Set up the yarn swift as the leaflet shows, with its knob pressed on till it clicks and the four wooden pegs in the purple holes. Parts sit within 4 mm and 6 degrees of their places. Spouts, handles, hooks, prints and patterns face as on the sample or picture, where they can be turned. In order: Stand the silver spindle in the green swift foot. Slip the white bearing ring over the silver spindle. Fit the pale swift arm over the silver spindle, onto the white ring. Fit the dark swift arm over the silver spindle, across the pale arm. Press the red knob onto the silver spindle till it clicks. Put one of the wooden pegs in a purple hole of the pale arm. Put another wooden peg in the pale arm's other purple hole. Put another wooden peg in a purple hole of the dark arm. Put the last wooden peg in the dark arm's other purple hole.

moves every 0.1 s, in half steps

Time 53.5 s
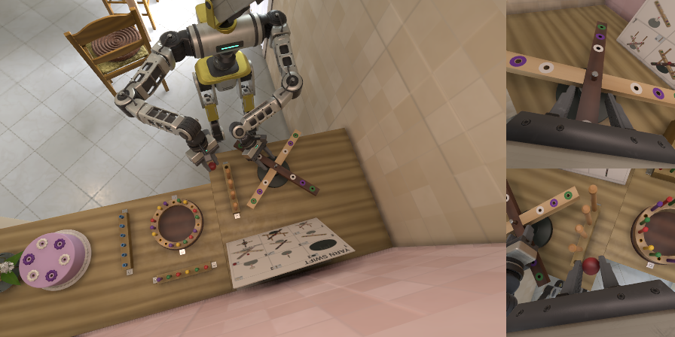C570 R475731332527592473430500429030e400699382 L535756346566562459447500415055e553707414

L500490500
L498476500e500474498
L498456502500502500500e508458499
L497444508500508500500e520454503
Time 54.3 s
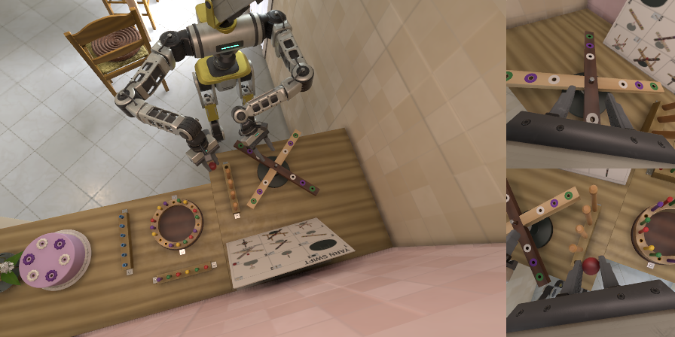C570 R475731332528592473430500429030e400699382 L531744352556563446431500428055e563697416

R540504505 L482498533500536500500
R559504510 L482498533500536500500
R577508512500502500500 L482498533500534500500
R591510511 L483500535500534500500
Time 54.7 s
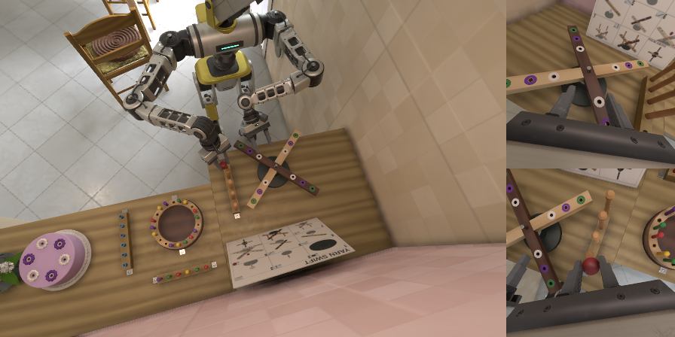C570 R488732334527592473430500429030e410699379 L527743360539562432414500450055e572695421

R595510513e577494480 L481500536502536500500
R597508513498502498500e579492486 L481498536502536500500
R595508513 L481498536500536500500
R595510513 L481500536500536500500
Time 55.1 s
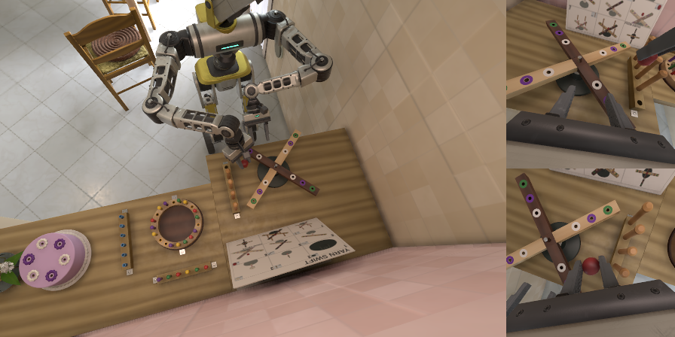C570 R509734337527592472429500430030e428698376 L523743368519563424403500476055e581693426

R597510513500502500500 L481498536500534500500
R597508515 L481498538502534502500e532488530
R595508513 L481498538502536502500e535490534
R589512511 L481498538500536500500e537506535
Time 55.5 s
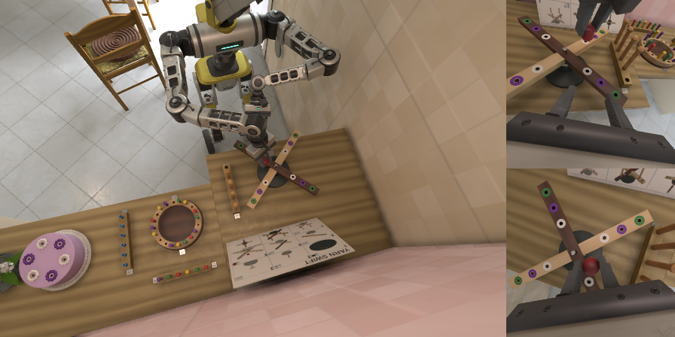C570 R531736340527592472428500431030e448697378 L518743376498563422400500503055e588691433

R569526511500502498500 L482498533500530500500
R545536507 L484498529500526500500
R520534503 L488500521500518500500
R506524502 L493500513500512500500
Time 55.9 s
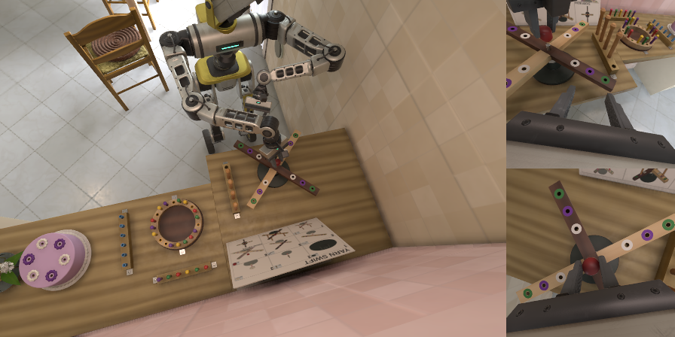C570 R542743342527592472427500431030e459700381 L515742382483563424403500522055e594692439

R500514500
hold
L500500500
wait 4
R500498498
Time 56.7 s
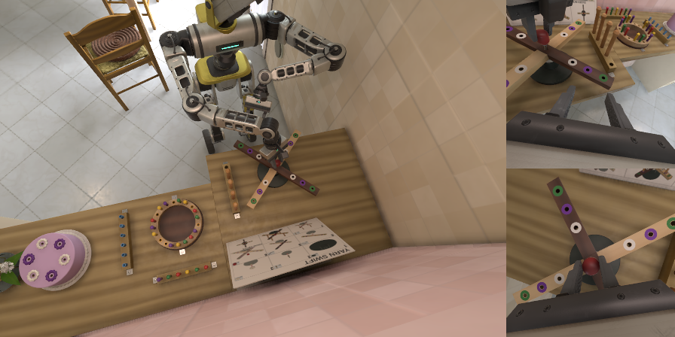C570 R542745342527592472427500431030e459701381 L515742383481563425403500525055e594692440

hold
hold
R500500500
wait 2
R500504498
R500508498498500500500
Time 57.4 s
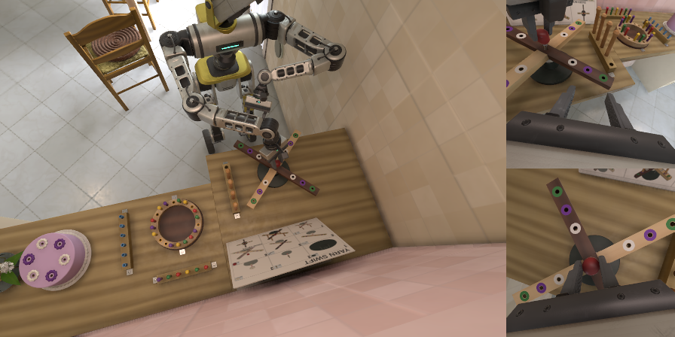C570 R542745341527592472427500431030e459701381 L515742383481563425403500525055e594692440

R500510500
R500510500
R500512500
R500512500
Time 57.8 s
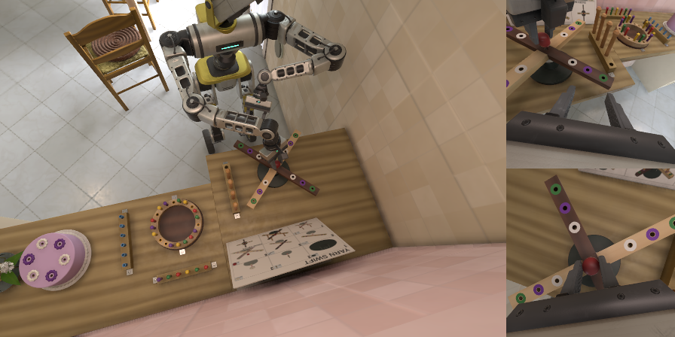C570 R542747341527592471427500431030e459702381 L515742383481563425403500525055e594692440

R500512498
R500510500
R500512500
R500510500
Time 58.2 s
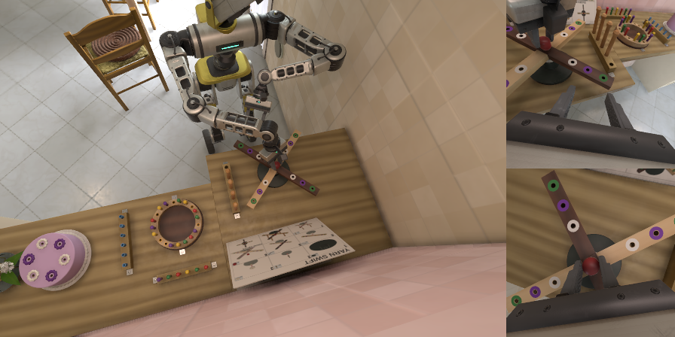C570 R542749341527592471427500431030e459703381 L515742383481563425403500525055e594692440

R500510500
R500514498
R500518498
R500522498
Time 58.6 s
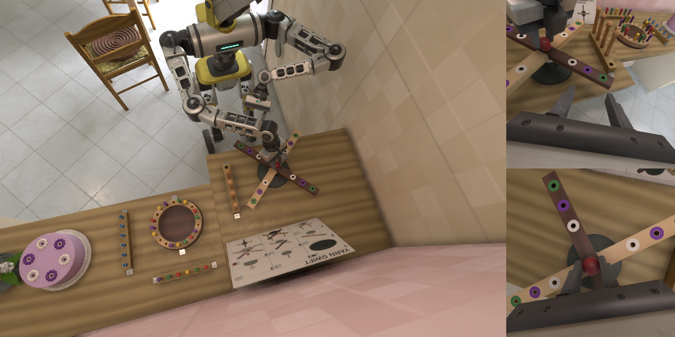C570 R542750341528592471428500431030e459703381 L515742383481563425403500525055e594692440

R498526498
R498532498
R498536498
R500502498502500502500
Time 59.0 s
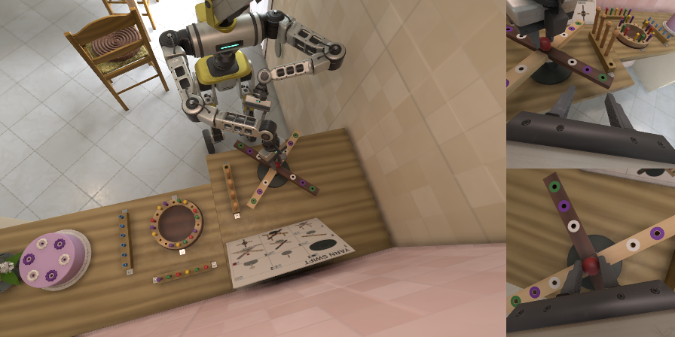C570 R542750341529591470428500431030e458704381 L514742383481563425403500525055e594692440

hold
hold
hold
hold
hold
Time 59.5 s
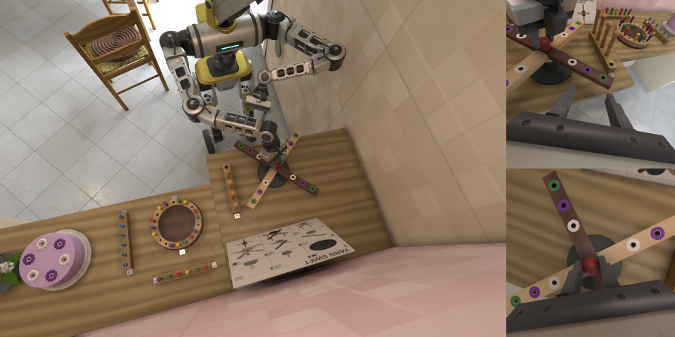C570 R542750341528591471428500431030e459704381 L515742383481563425403500525055e594692440

R498502498500500502523 L500500500500500500476
hold
hold
R500500500500500502500
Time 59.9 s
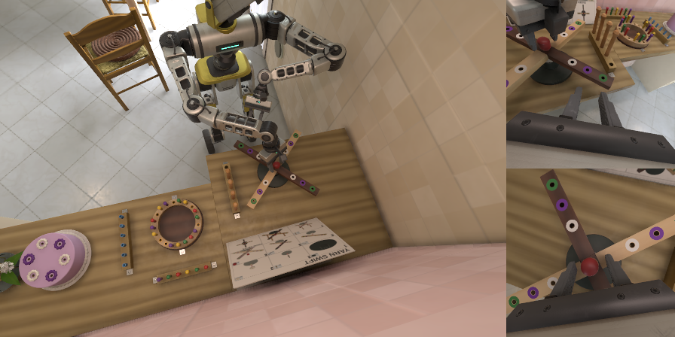C570 R542750341527592471428500431053e459704381 L515742383481563425403500525031e594692440

R500496502
R500486502
R500470502
R496446504
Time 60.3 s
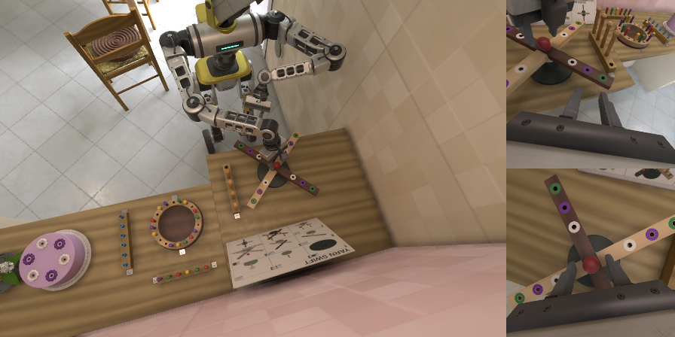C570 R542745341527592471428499431053e459702381 L515742383481563425403500525031e594692440

R483440511500502498500
R452464524496504496500
R420492532494506496500
R401508523490512495500
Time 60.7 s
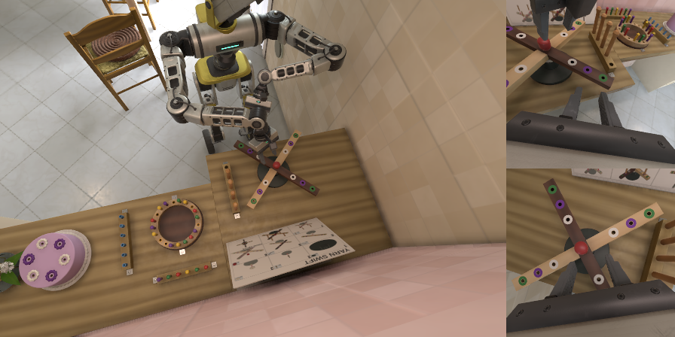C570 R529739346528590466425499434053e446699377 L515742383481563425403500525031e594692440

R396514510485514491500
R394516504485516491500
R392516500485516491500 L500502498
R394514500483516489500 L495502490
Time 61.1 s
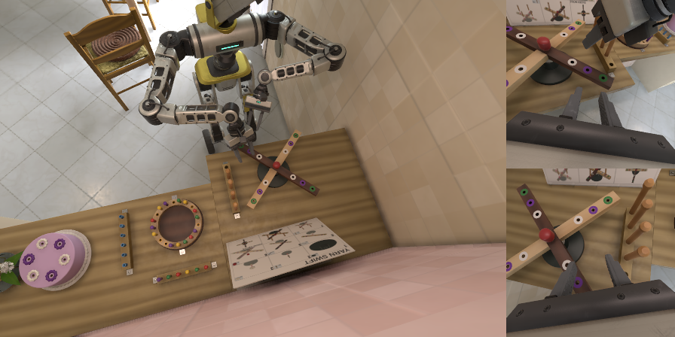C570 R505742347530582452417497444053e420702376 L515742383481563425403500525031e594692440

R394514500483516489500 L488504479
R394514500483516491500 L479508461
R394514500483516491500 L470512446500502500500
R394514498485516491500 L463516431e457510457
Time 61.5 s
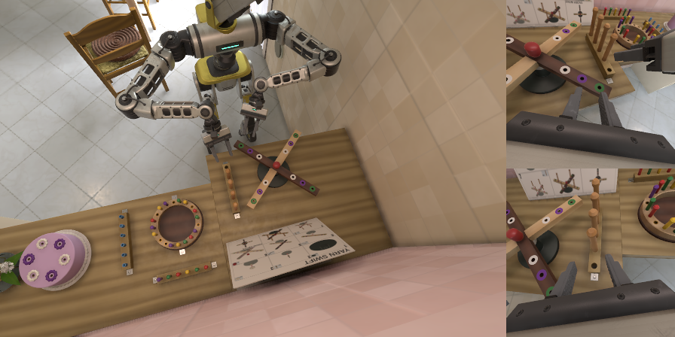C570 R482744347529573438411497455053e396706385 L509744373480563425403500526031e589694434

R396512498485516491500 L458518421498502500500e448510454
R406512501485514491500 L454518417498504500500e447510456
R422510502487512493500 L454518417e443512458
R446506500492508497500e457492541 L456518417498502500500e443514458
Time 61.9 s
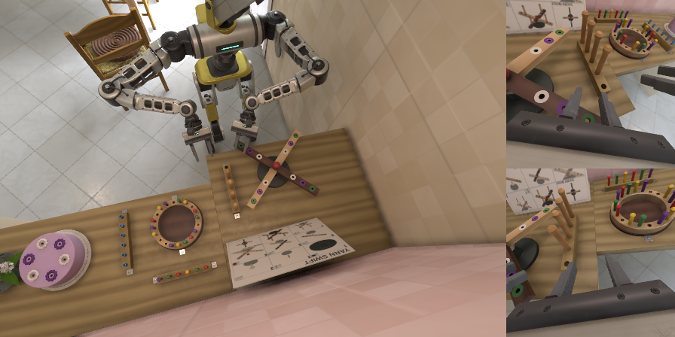C570 R462747347527564428407499464053e378707398 L499749354479562425404500527031e577696424

R468504498496506498500 L458518419498502500500e439514464
R486500499 L463516429e444512472
L468514442500502500500e450512478
L479508461e467508486
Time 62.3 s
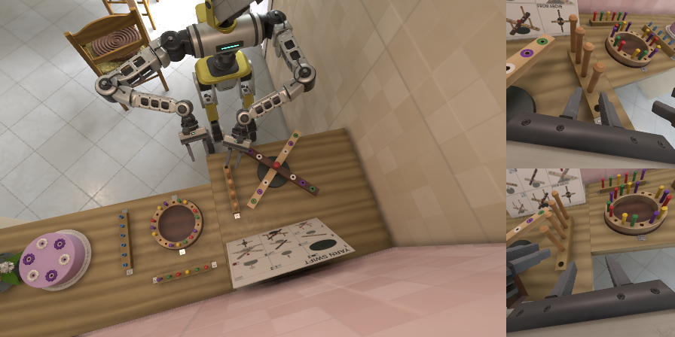C570 R459747347526563427406499466053e375706402 L491752340478562425404501529031e565699417

L488504477498502502500e479504492
L495502490e492502497
Le500500500
hold
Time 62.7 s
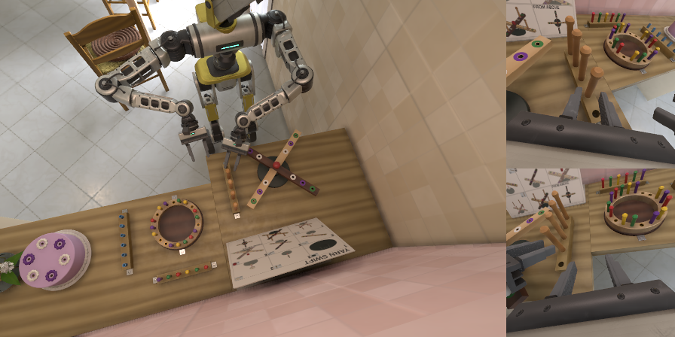C570 R460747347526563427406499466053e375705402 L490752338477561425404500529031e562699416

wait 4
R500502500
hold
hold
L500502498
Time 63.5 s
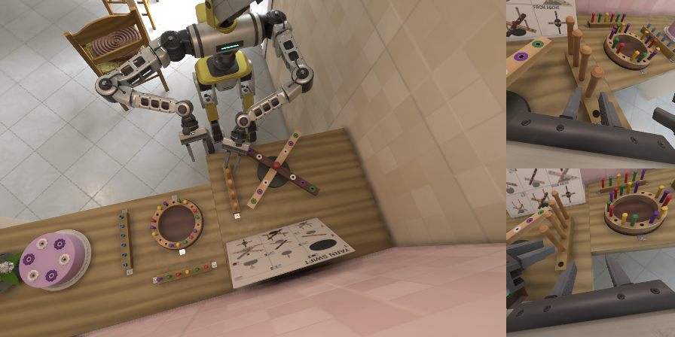C570 R460747347526563427406499466053e375706402 L490752338477561425404500529031e562699416

L497508492
L495516484502500498500
L492524475
L488530469
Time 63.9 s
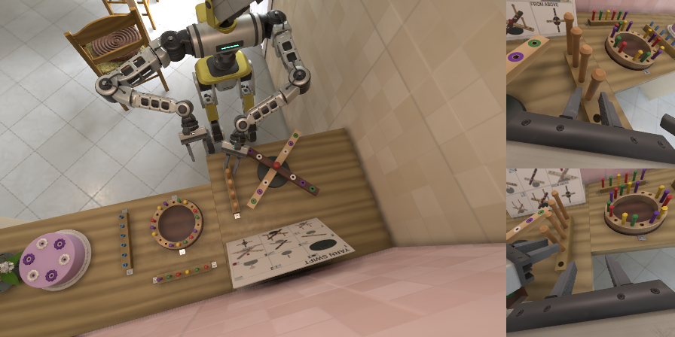C570 R460747347526563427406499466053e375706402 L489755334477562425404500529031e559701415

L490526475
L495518482
L497510490
hold
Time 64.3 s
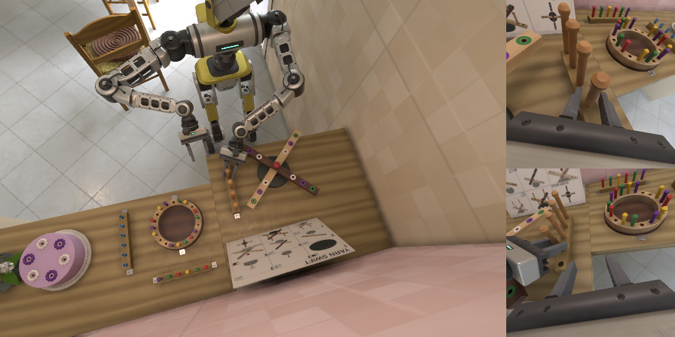C570 R460747347526563427406499466053e375706402 L488760330477562425404500529031e554705414

hold
hold
hold
R498500500498500500478 L502500500500500500468
hold
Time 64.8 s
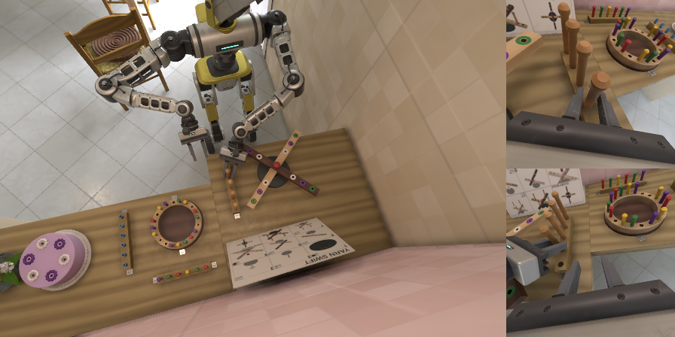C570 R459747347526563427406499466039e375706402 L488760330477562425404500529027e555705414

hold
L500500500
L500498500
L500490500
L500478500
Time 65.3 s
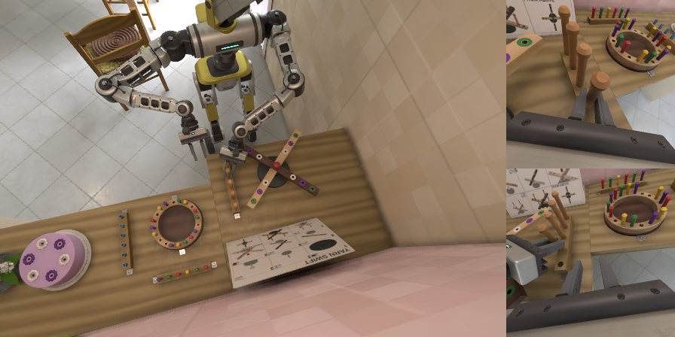C570 R459747347526563426406499466031e375706402 L488758330477562425404500529015e555704414

L500464500
L502452502500498500500
L521444510500492500500
R502500500 L544444523500486500500e541460513
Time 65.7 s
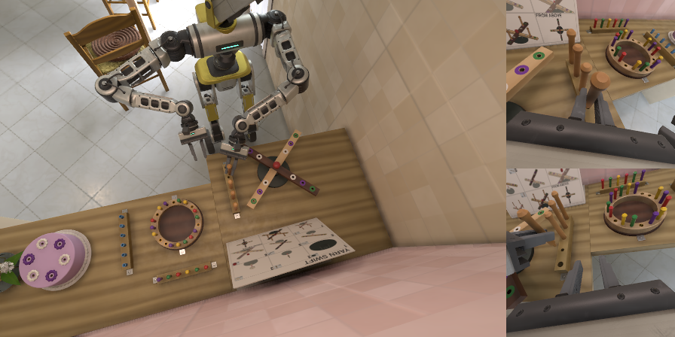C570 R459747347526563426406499466031e375706402 L491747332480562424403500525015e558698415

R508500495 L569458535500478500500e551464518
R515502489500498500500 L585476542500470500500e558478524
R528506478500496498500 L594488545500468500500e562488529
R544506469500496498500 L596490547500468500500e556488530
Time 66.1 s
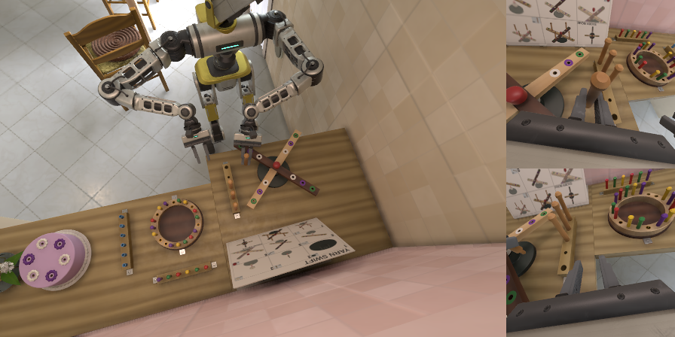C570 R464748343528562427407499464031e378707399 L510742341497562421400500504015e570693420

R557508460498496498500 L596490549500466500500e557488534
R569510453498494498500 L596490549500466500500e549490533
R571512451498494498500 L596490549502466500500e547490535
R569512451498494498500 L598490549502466500500e547488539
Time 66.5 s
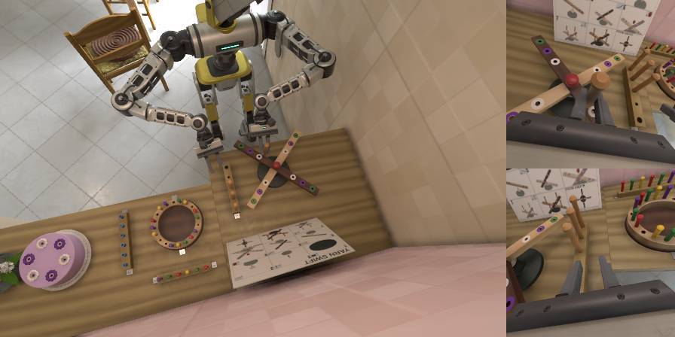C570 R479750333531561427408500460031e390710389 L531739352517562423402500479015e582690428

R561510457498494498500 L596492549500468500500e545492541
R549508464 L596492549500468500500e543494543
R532504476498498500500 L596490551502466500500e539494543
R519502487498498500500 L592494549502468500500e539496545
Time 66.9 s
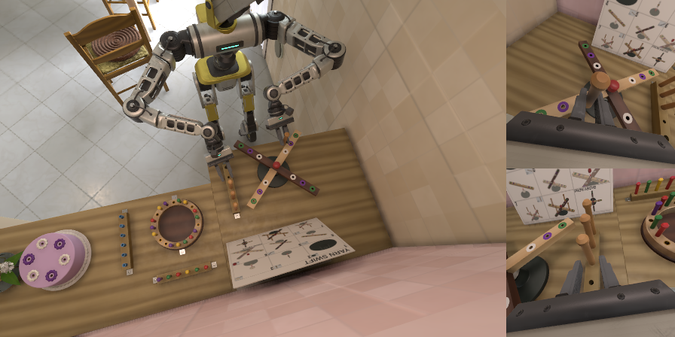C570 R489752326533560427409500458031e400712384 L552737364535562430410500456015e592688438

R508500493 L571510541500474500500
L550526528500482500500
R500502500 L525530512500490500500
L508524503
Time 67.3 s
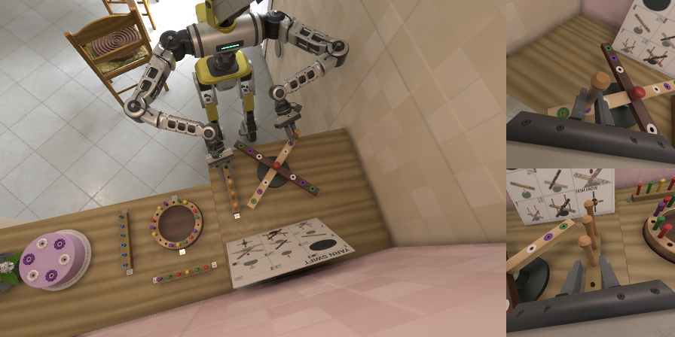C570 R489752326534560427409500458031e401712383 L561742369542562434416499445015e597691443

L500514500
hold
L500500500
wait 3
R502506494
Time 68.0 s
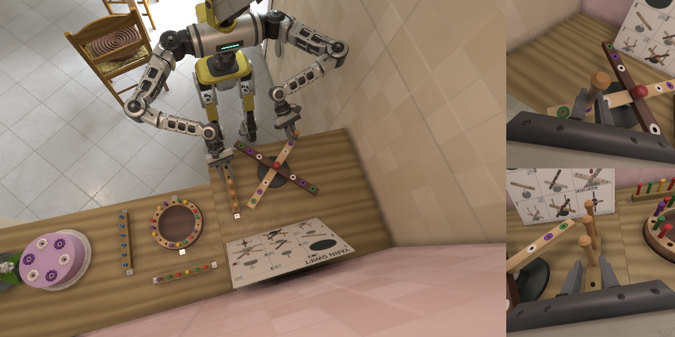C570 R489752326534560427409500458031e401712383 L561743369542562434416499446015e597692443

R507514485
R512526475
R514532471
R510526475
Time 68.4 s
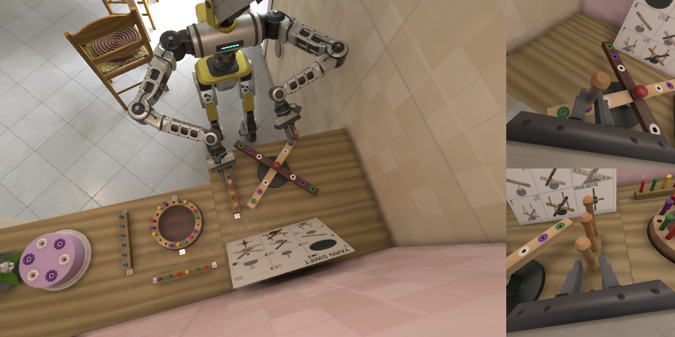C570 R492757321534560427409500458031e405715382 L561743369542562434416499446015e597692443

R509516483
R505508492
R502504498
hold
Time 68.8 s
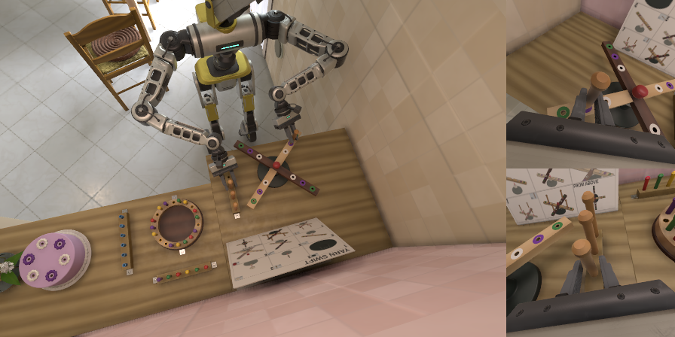C570 R493759318534560427409500458031e407716382 L561743369542562434416499446015e597692443

hold
R500498500500500500469
hold
hold
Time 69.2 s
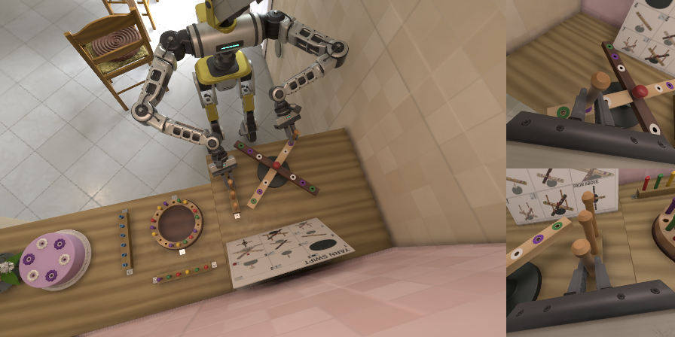C570 R493759318534560427409500458015e407716382 L561743369542562434416499446015e597692443

hold
hold
R500490500
R500478500
R500464500
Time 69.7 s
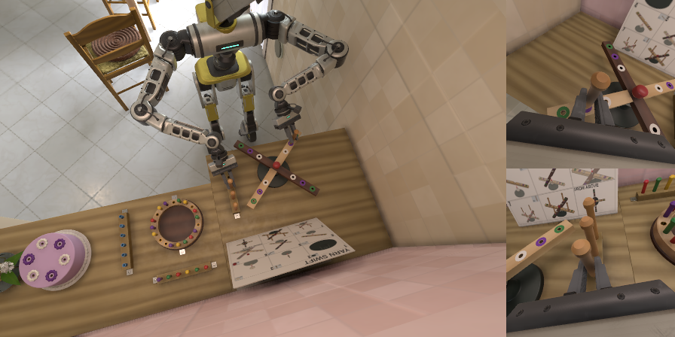C570 R493756318534560427409500458015e407715382 L561743369542562434416499446015e597692443

R504452500500498500500
R530442500502494500500
R558440498500488500500e537466481
R580448498500484500500
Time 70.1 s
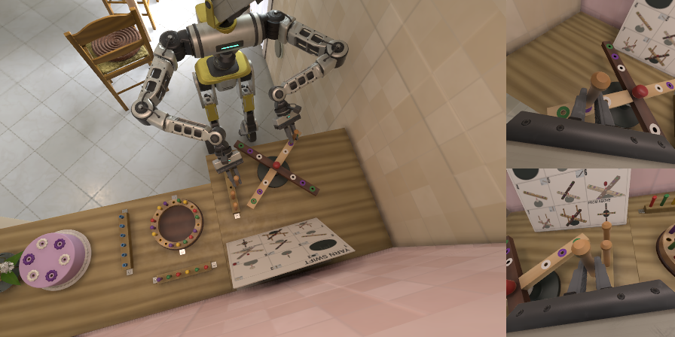C570 R501744318538560430412500452015e410709379 L561743369542562434416499446015e597692443

R592454497500484500500
R595460489500484500500
R589468477500486498500
R564496469500492498500
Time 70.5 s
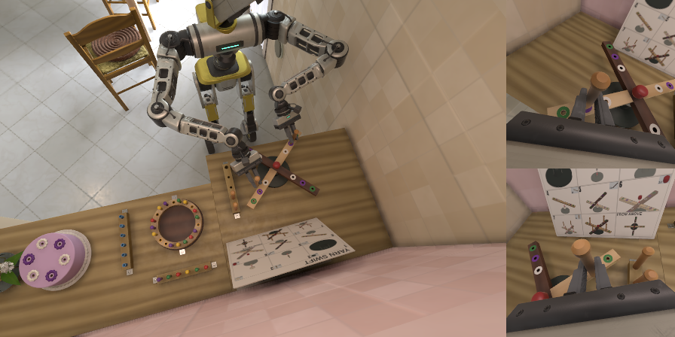C570 R521736315546560435418501443015e427705376 L561743369542562434416499446015e597692443

R538524467
R514534479
R501528492
R498516500
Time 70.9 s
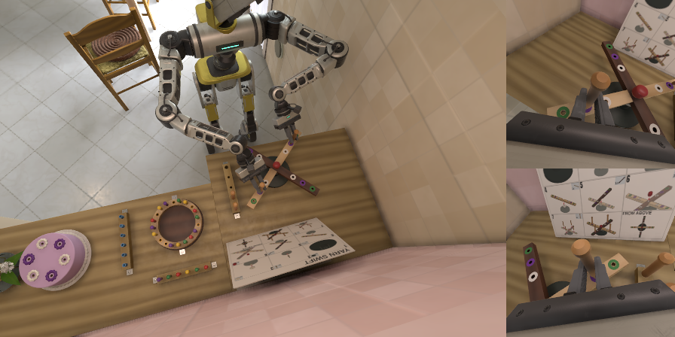C570 R525742311546560435418501442015e433708376 L561743369542562434416499446015e597692443

hold
hold
hold
R500504498 L500504500
R500508496 L500506498
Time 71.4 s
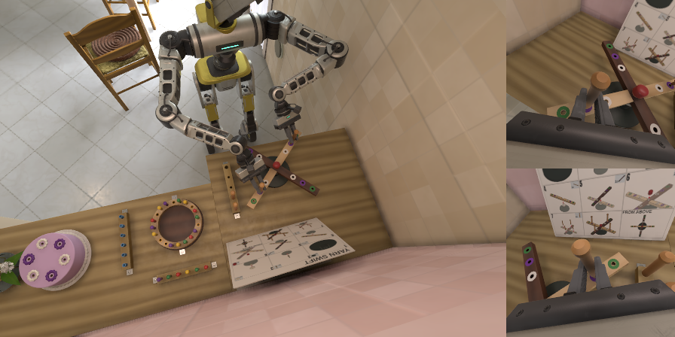C570 R525743311546560435418501443015e433708376 L561743369542562434416499446015e597692443

L500504498
hold
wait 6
L500500502
hold
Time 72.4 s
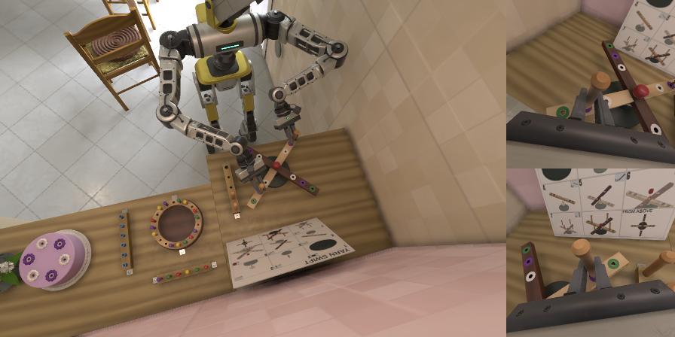C570 R525743311546560435418501442015e433709376 L561744369542562434416499446015e597693443

hold
hold
R500504500
R500506500 L500504500
R500510502 L500508500
